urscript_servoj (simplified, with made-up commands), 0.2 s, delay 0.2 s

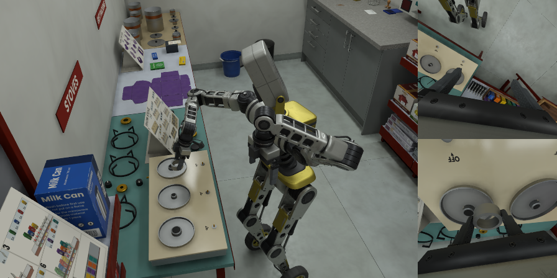R joints 75 59 -80 121 61 -85 72, 447 -236 155, 37 -7 -93, 17 99 0, 57. L joints 163 54 -125 94 -49 115 -143, 329 310 490, 0 0 -100, 0 100 0, 110. Torso joints 432. Base. Camera 832 1004 1285, -33 -72 -61, -89 46 -6
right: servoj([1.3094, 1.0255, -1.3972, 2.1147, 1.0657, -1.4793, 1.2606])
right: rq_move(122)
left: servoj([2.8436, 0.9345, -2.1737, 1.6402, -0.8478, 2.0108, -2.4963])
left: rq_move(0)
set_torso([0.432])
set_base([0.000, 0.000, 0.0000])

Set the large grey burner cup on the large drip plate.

right: servoj([1.3903, 0.7438, -1.4158, 1.9188, 1.1229, -1.4534, 1.0646])
right: rq_move(145)
left: servoj([2.8442, 0.9333, -2.1730, 1.6371, -0.8464, 2.0129, -2.4971])
set_torso([0.431])
set_base([0.000, 0.000, 0.0002])
